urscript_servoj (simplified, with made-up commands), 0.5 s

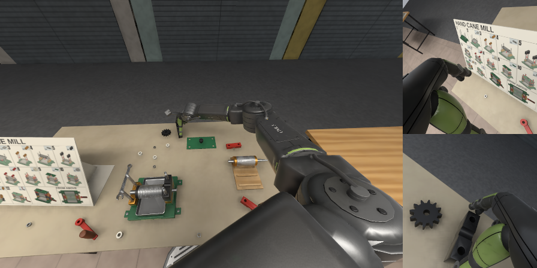R joints 74 31 -95 63 -124 39 -114, 671 -191 850, 5 24 -97, 98 -21 0, 96, tips 15 -12 123, 24 105 125, 6 105 125, -10 40 66, -22 39 60. L joints 113 71 -86 126 -107 104 -99, 413 336 1153, 0 0 -100, -83 -56 -1, 96, tips 15 10 123, 24 -103 125, 6 -104 125, -10 -40 66, -21 -40 59. Torso joints 450. Base. Head -28 47. Camera 94 -36 1419, 60 -32 -73, -47 -88 0
right: servoj([1.2901, 0.5425, -1.6535, 1.0934, -2.1589, 0.6888, -1.9876])
right: rq_move(0)
right: set_thumb([0.015, -0.012, 0.123])
right: set_index([0.024, 0.105, 0.125])
right: set_middle([0.006, 0.105, 0.125])
right: set_ring([-0.010, 0.040, 0.066])
right: set_little([-0.022, 0.039, 0.060])
left: servoj([1.9809, 1.2465, -1.5020, 2.1906, -1.8641, 1.8170, -1.7266])
left: rq_move(0)
left: set_thumb([0.015, 0.010, 0.123])
left: set_index([0.024, -0.103, 0.125])
left: set_middle([0.006, -0.104, 0.125])
left: set_ring([-0.010, -0.040, 0.066])
left: set_little([-0.021, -0.040, 0.059])
set_torso([0.450])
set_base([0.000, 0.000, 0.0000])
set_head([-0.4879, 0.8204])

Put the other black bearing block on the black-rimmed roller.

right: rq_move(40)
right: set_thumb([0.015, -0.002, 0.124])
right: set_index([0.024, 0.093, 0.125])
right: set_middle([0.006, 0.095, 0.125])
right: set_little([-0.021, 0.039, 0.060])
left: set_index([0.023, -0.104, 0.124])
left: set_middle([0.006, -0.105, 0.125])
left: set_ring([-0.010, -0.040, 0.065])
set_base([0.000, 0.000, -0.0002])
